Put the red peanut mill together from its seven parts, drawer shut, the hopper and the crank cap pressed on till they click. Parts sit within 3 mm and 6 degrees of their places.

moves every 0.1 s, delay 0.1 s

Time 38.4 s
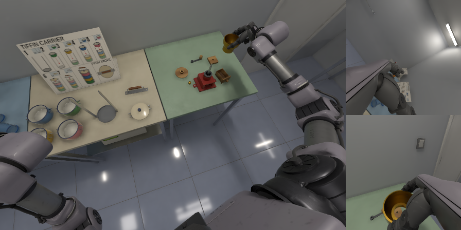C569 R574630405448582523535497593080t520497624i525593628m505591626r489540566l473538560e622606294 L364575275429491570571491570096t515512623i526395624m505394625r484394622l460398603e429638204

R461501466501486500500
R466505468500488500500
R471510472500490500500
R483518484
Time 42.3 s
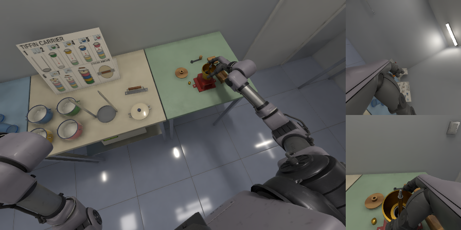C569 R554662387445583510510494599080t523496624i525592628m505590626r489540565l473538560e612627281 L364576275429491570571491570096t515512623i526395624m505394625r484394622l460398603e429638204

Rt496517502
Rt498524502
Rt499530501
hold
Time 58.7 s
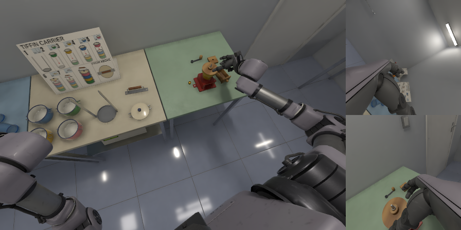C569 R561646381433568529554518582088t515491624i525601625m505588625r489540566l473538560e629610280 L364575274429491570571491570096t515512623i526395624m505394625r484394622l460398603e429638204

Rm500508500
hold
hold
R512496505501505499500t500509502i500497501m500497500
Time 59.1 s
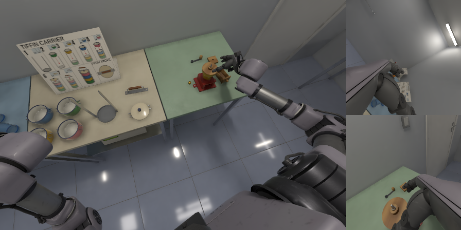C569 R561646381433568529554518582096t515488623i526606624m505606625r489540566l473538560e629610280 L364575274429491570571491570096t515512623i526395624m505394625r484394622l460398603e429638204

R524495510502510497500t500513502i499493501m500493500
R534501513503514495500t500515501i499491501m500490500
R537512512504517494500t500505500i499490500m500489500
R536525507503517494500t500503500i499491500m500490500
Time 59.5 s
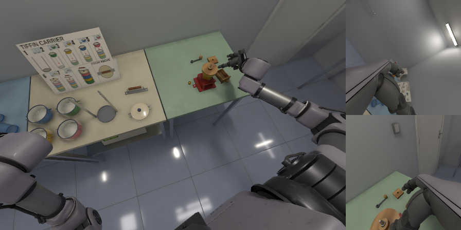C569 R572646386442570541567513573081t515502625i525597626m505598625r489540566l473538560e631606281 L364575275429491570571491570096t515512623i526395624m505394625r484394622l460398603e428638204

R532534503502516494500t500502500i500496500m500495500
R526541500501514494500i500501500m500499500
R520544497501512494500t500507500i500499500m500499500r500500499l500500499
R514545496500509495500t500501500i500499500r500499500l500500499
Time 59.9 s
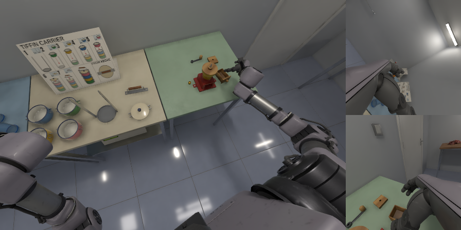C569 R585661388458573553582505558073t515504624i525592626m505591625r489540566l473538560e624620275 L364575274429491570571491570096t515512623i526395624m505394625r484394622l460398603e429638204

R511543496500507496500t500501500i500499500r500499500l500500499
R505535500500505497500t500497500i500498500m500499500r500500501l500500501
R500525503t500498500r500501500l500500501
R498514504i500499500
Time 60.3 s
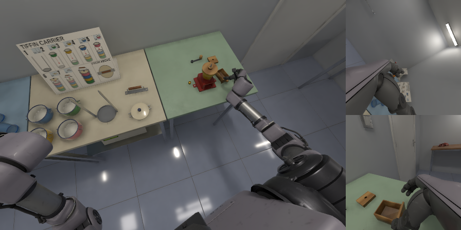C569 R589677387467575557586501550070t515505625i524590626m505590625r489540566l473538559e612633271 L364575274429491570571491570096t515512623i526395624m505394625r484394622l460398603e429638204

R500507502
hold
hold
hold
hold
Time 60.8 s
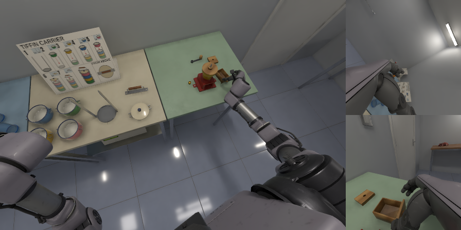C569 R589680388467575557587500550070t515504625i524589626m505590625r489540566l473538560e608635271 L364575275429491570571491570096t515512623i526395624m505394625r484394622l460398603e429638204

R500500500
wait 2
R497511506500501499500t500503500i500498500m500497500
R494521512t500504500i500496500m500495500
R491524513m500495500
R493519511t500499500i500496500
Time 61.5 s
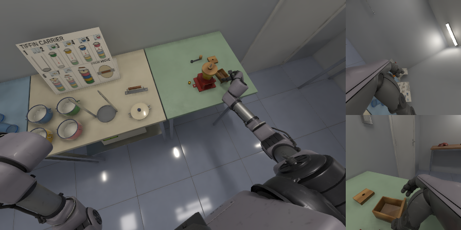C569 R588684391468576557587500549066t515506625i524588626m505587625r489540566l473538560e603638273 L364575274429491570571491570096t515512623i526395624m505394625r484394622l460398603e429638204

R497511506t500507500i500497500m500496500r500500499l500500499
Rt500501500i500500499m500499500r500499500l500500499
Rt500504500i500498500m500498500
Rt500499500i500500499m500501500r500500501l500500501
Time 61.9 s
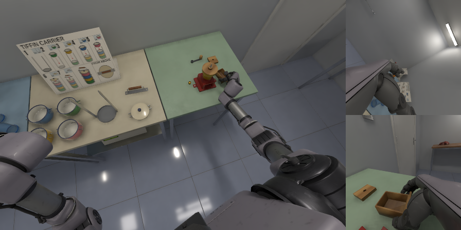C569 R586689394468576557587500549058t515510625i524584625m505583625r489540566l473538559e597640275 L364575274429491570571491570096t515512623i526395624m505394625r484394622l460398603e429638204

Rt501505500i499492500m500493500l500500501
R500500500t501508500i499494502m500494502
Ri499487499m500488497
Rt501502500i499487498m500488497
Rt501507499i499487498m500488497
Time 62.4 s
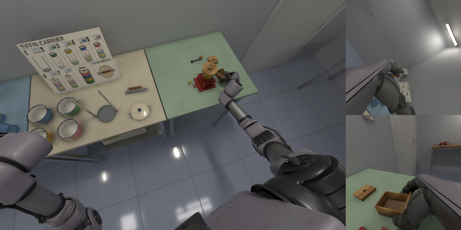C569 R586689393468576557587500549049t515514625i523578626m505578626r489540567l473538560e597640275 L364575274429491570571491570096t515512623i526395624m505394625r484394622l460398603e429638204

Rt502514498i499487497
Rt502520498i499488497
Ri499487497
hold
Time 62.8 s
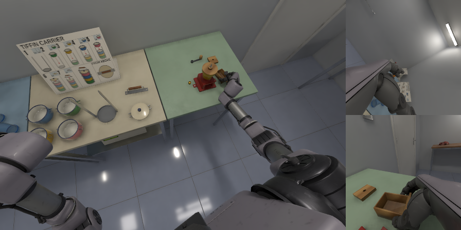C569 R586689393468576557587500549047t516511624i523573625m505573625r489540567l473538560e597640275 L364575274429491570571491570096t515512623i526395624m505394625r484394622l460398603e429638204

hold
R500485500
R499470499
R499457498
R498452496
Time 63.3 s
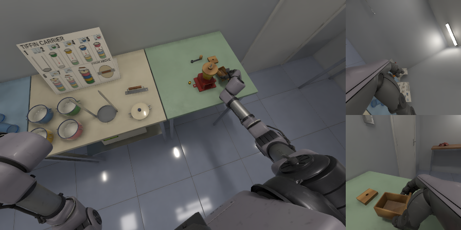C569 R586681393468576557587500549047t516511624i523573625m505574625r489540567l473538560e600638275 L364575275429491570571491570096t515512623i526395624m505394625r484394622l460398603e429638204

R497447494500501500500
R497448493
R496447493
R495448491
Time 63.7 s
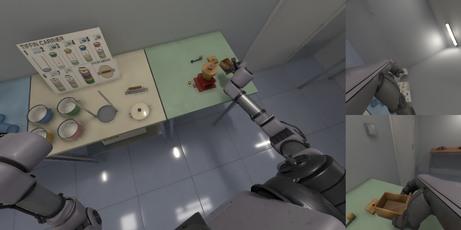C569 R585660390469575558588499548047t516511624i523573625m505574625r489540567l473538560e611631276 L364575274429491570571491570096t515512623i526395624m505394625r484394622l460398603e429638204

R492452484
R488458476500501500500
R482469465500502500500
R478483458500502500500
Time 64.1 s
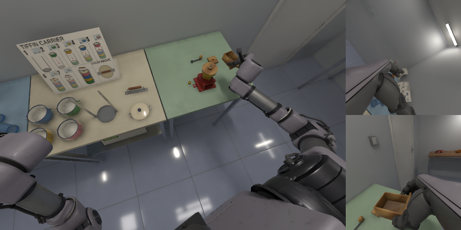C569 R581641383470575558588499547047t516511624i523573625m505574625r489540567l473538560e623619279 L364575274429491570571491570096t515512623i526395624m505394625r484394622l460398603e428638204

R476498455500502500500
R476511456500502500500
R479526463500502500500
R485538471
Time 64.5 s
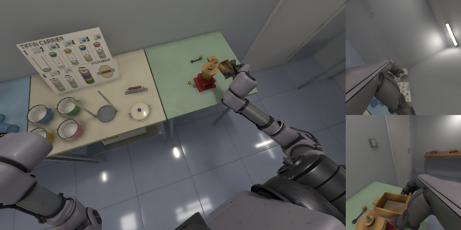C569 R572641365471575559589499545047t516511624i523573625m505574625r489540567l473538560e619628270 L364575274429491570571491570096t515512623i526395624m505394625r484394622l460398603e429638204

R490548480500501500500
R494552488500501500500
R496554492
R496552493
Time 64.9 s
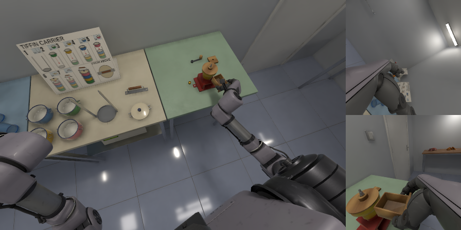C569 R568661357473575560590498543047t516511624i523573625m505574625r489540567l473538560e604643253 L364575274429491570571491570096t515512623i526395624m505394625r484394622l460398603e429638204

R496550495
R495546500
R495534507
R495521511
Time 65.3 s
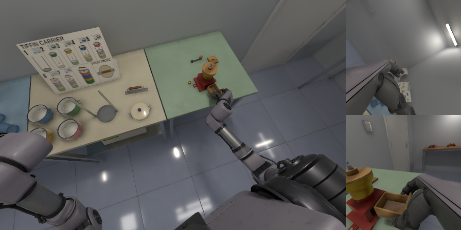C569 R566681356473575560590498543047t516511624i523573625m505574625r489540567l473538560e595647245 L364575274429491570571491570096t515512623i526395624m505394625r484394622l460398603e429638204

R497510510
R499505505
hold
R500500500
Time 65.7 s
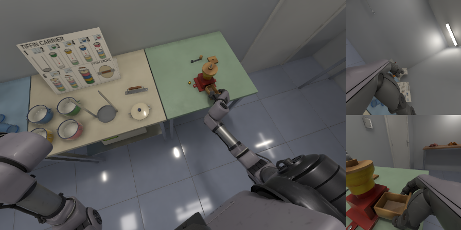C569 R565685359473575560590499543047t516511624i523573625m505574625r489540567l473538560e591648247 L364575274429491570571491570096t515512623i526395624m505394625r484394622l460398603e429638204

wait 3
R500501500
R500503501500500499500
R499504502
R498502504
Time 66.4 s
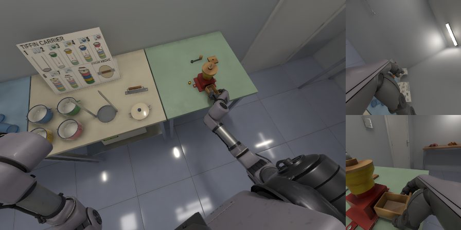C569 R565685360473575560590498543047t516511624i523573625m505574625r489540567l473538560e591648247 L364575274429491570571491570096t515512623i526395624m505394625r484394622l460398603e429638204

R499501505
R500500505
R501500503
R501500502500501500500
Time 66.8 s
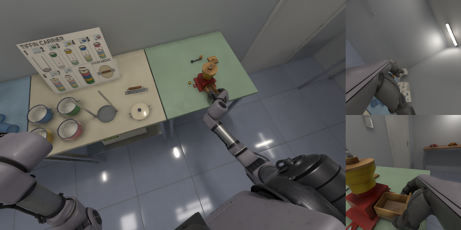C569 R565686361473576560590498543047t516511624i523573625m505574625r489540567l473538560e590649248 L364575274429491570571491570096t515512623i526395624m505394625r484394622l460398603e429638204

R499500501500503500500
R497500500500505500500
R495500501500507500500
R495500502500508499500
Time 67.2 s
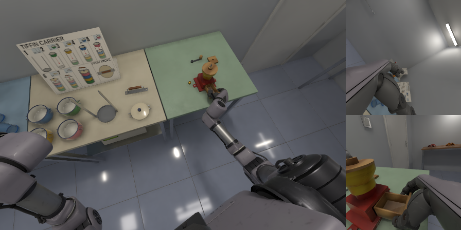C569 R564686362475576561592498540047t516511624i523573625m505574625r489540567l473538560e588649249 L364575275429491570571491570096t515512623i526395624m505394625r484394622l460398603e429638204

R494499503500507500500
R495499504500505500500
R496499505500503500500
R497500505
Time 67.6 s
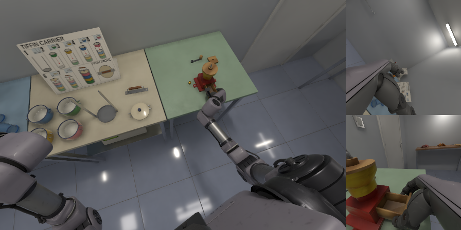C569 R563686363481576563595498531047t516511624i523573625m505574625r489540567l473538560e581651251 L364575274429491570571491570096t515512623i526395624m505394625r484394622l460398603e429638204

R497499505
R498499505
R498500506
R498500506
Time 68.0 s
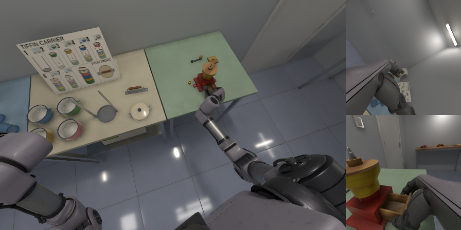C569 R561686365482576563595498530047t516511624i523573625m505574625r489540567l473538560e579651253 L364575274429491570571491570096t515512623i526395624m505394625r484394622l460398603e429638204

R499499506
R499500506
R498500506
R498500506
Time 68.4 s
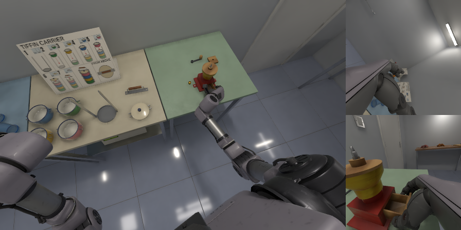C569 R561686368482576563595498530047t516511624i523573625m505574625r489540567l473538560e578651256 L364575274429491570571491570096t515512623i526395624m505394625r484394622l460398603e429638204

R498499505
R499500504
R499500502
hold
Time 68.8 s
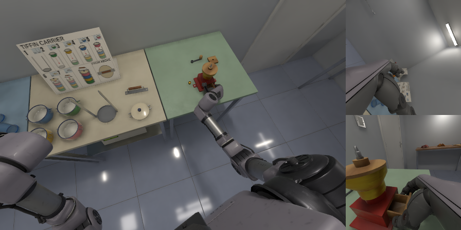C569 R560686370482576563595498530047t516511624i523573625m505574625r489540567l473538560e577650257 L364575274429491570571491570096t515512623i526395624m505394625r484394622l460398603e429638204

hold
Rt502518498i499488497
Rt501509500i499494499m500497499
Rt500499500i500500501m500500501
Ri500501500m500501500
Rt500499500
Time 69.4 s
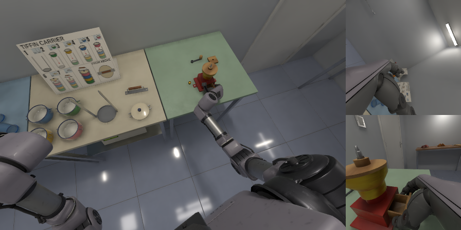C569 R560686370482576563595498530050t516510624i523574626m505575626r489540567l473538560e576651258 L364575274429491570571491570096t515512623i526395624m505394625r484394622l460398603e429638204

Ri500501499m500501499
Rt500499500i500501500m500502500
Rt500495500i501506500m500506500
Rt500492500i501512500m500511500
Rt500492500i501513500m500512500
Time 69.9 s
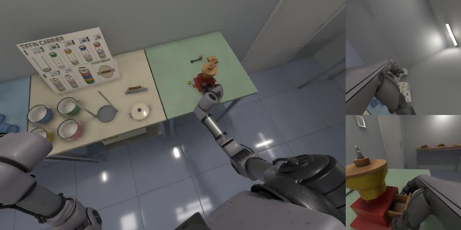C569 R560686370482576563595498530054t515508624i523577625m505577626r489540567l473538560e576651258 L364575274429491570571491570096t515512623i526395624m505394625r484394622l460398603e429638204

Rt500496500
Rt499500500
Rt500502500
R503500492t500503500
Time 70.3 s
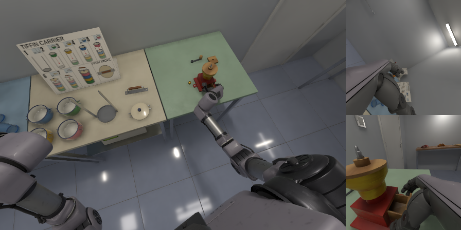C569 R560686370482576563595498530073t515501624i524589625m505589626r489540567l473538560e576651258 L364575274429491570571491570096t515512623i526395624m505394625r484394622l460398603e429638204

R507500479
R513501468
R517501464
R523500476
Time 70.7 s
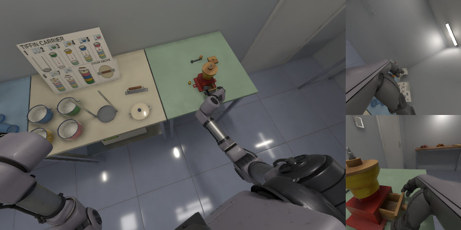C569 R562686363482576563595498530071t515504624i524589625m505589626r489540567l473538560e581651251 L364575274429491570571491570096t515512623i526395624m505394625r484394622l460398603e429638204

R528500495
R523499511
R512500516
R501500516
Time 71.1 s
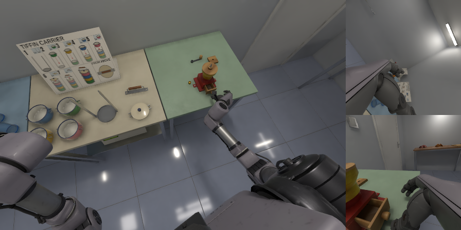C569 R572686359482576563595497530071t515504624i524590625m505589626r489540567l473538560e592648248 L364575275429491570571491570096t515512623i526395624m505394625r484394622l460398603e428638204

R495500517
R494500519
R494500519
R494500515
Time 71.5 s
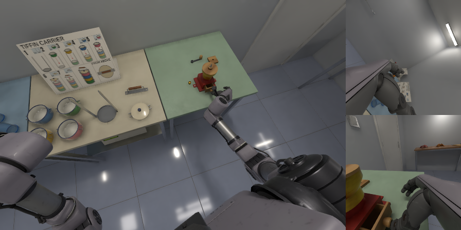C569 R572686366482576563595498530071t515504624i524590625m505589626r489540567l473538560e589648254 L364575275429491570571491570096t515512623i526395624m505394625r484394622l460398603e429638204

R496500509
R498500506
R499500505
R499500504
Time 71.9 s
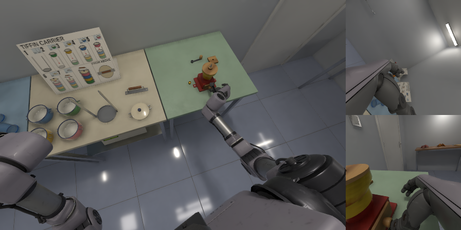C569 R570686370482576563595498530071t515504624i524590625m505589626r489540567l473538560e586648258 L364575274429491570571491570096t515512623i526395624m505394625r484394622l460398603e429638204

Rt501501500
hold
hold
R503497490t502501500
R507492479
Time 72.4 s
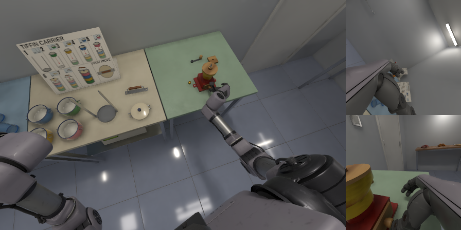C569 R570686371482576563595498530071t514504624i524590625m505589626r489540567l473538560e586648259 L364575274429491570571491570096t515512623i526395624m505394625r484394622l460398603e429638204

R511484470
R511476467
R510471469
R509471473
